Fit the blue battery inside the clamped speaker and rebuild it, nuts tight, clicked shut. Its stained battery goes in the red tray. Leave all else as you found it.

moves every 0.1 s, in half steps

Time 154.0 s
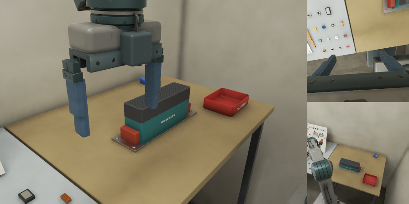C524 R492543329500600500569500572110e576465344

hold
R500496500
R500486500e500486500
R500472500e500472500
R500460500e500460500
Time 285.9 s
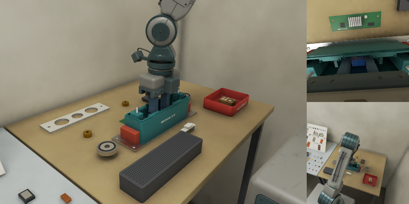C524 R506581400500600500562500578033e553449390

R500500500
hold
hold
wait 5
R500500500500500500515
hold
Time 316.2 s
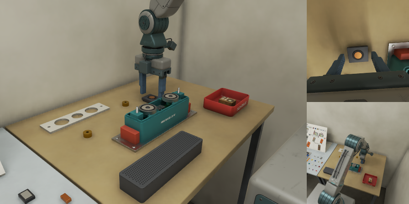C524 R499582440500600500579500438066e545461398

R501514499
hold
R500500500
R500500500500500500478
hold
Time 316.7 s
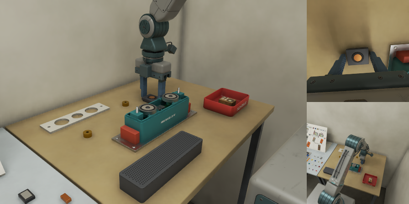C524 R499584440500600500579500439052e544462399

hold
hold
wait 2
R500474500
R500446494
R505422469
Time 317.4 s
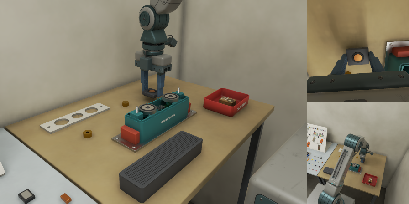C524 R499576439500600500579500438052e546459397

R510416436
R515432405
R518456383
R518472378
R517474382
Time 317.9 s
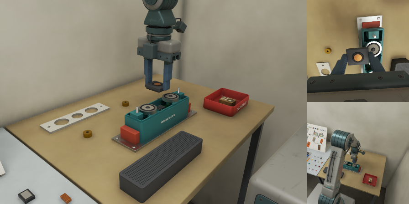C524 R504563415500600500579501439052e553442378

R515480407500502500500
R510486436
R505494469
R501498490
hold
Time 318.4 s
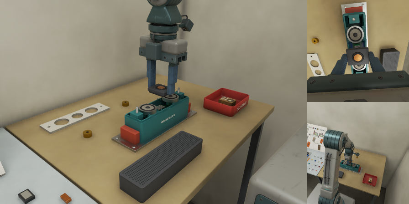C524 R506560400500600500578501438052e557437369

hold
hold
R499518501
R497536500e482516522
R497540500
R500532500
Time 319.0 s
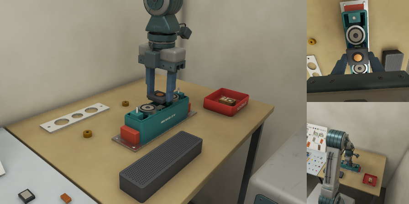C524 R506565400500600500578500438052e554439372

R501526499
R500520500
R500512500
R500504500
hold
hold
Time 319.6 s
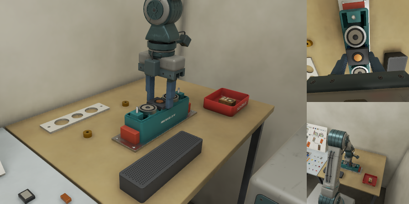C524 R506569400500600500578500438052e552441374

R500500500
hold
hold
hold
R500500500500500500514
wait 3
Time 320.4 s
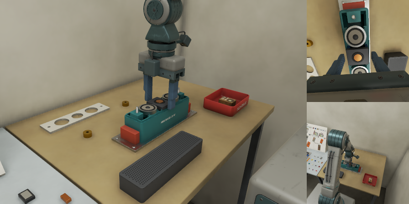C524 R506569400500600501578501438066e552441373

R500490500
R500466500
R493440502
R473420502
R445432503
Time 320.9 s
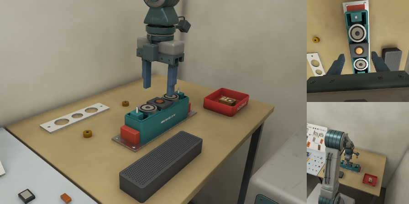C524 R503558400499600501578501438066e557437369

R412480506
R389526508
R380548509
R381550507
R383548506
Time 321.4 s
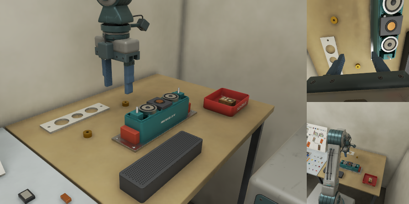C524 R479560401500600500578500438066e539450373

R381548507
R386548508
R397544508501498501503e434590515
R421534506
R451520503
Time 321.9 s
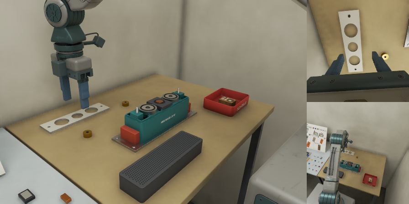C524 R448573403501600500579500439069e520472377

R477508501
hold
hold
hold
hold
R508514512
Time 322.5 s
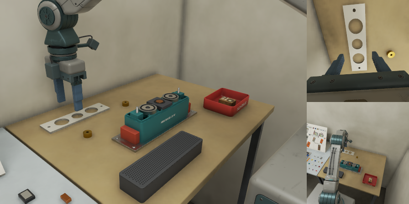C524 R445574403500600501579500439069e518475377

R515528522
R516540521
R510542512
R506536505
R503524503
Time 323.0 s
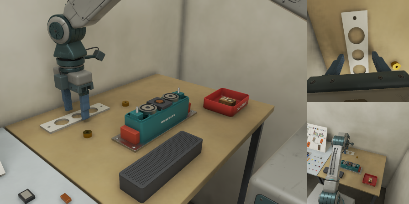C524 R448583407500600500579500439069e517479380

R501512501
hold
hold
R500500500500500500474
hold
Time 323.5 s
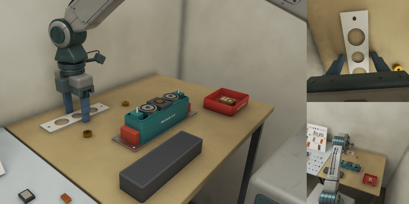C524 R448585407500600501579500439054e517480380

hold
hold
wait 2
R503478500
R510456498
R535438494
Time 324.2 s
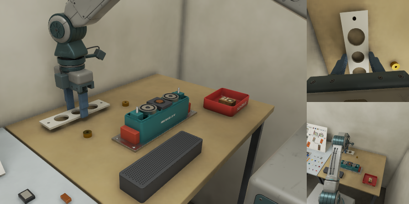C524 R448580407500600501579501439052e519476379

R566436490
R590444488
R603458486
R607466485
R610468485499502499500
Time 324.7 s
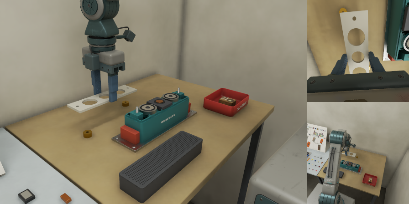C524 R472567404499600501579501439052e535454376

R610466485
R608466486499500499500e579440486
R604468485
R596472488
R570488489
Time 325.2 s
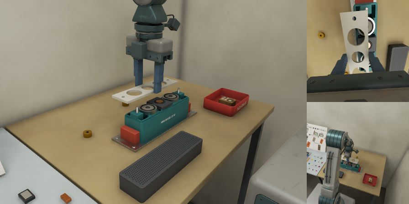C524 R500559401499600500579501438052e555438371

R541504494
R518508498
hold
hold
hold
